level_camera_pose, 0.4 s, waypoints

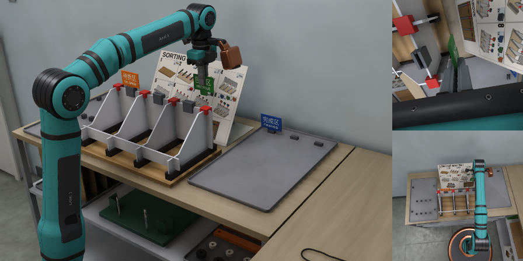R -4 580 1569, 0 100 0, 62 0 79, 3. Base. Camera 827, -2 44 90, 100 5 0
R499645642500600500562500579003 B500500500

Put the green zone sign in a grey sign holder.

R467639647500600500562500579000 B500499500
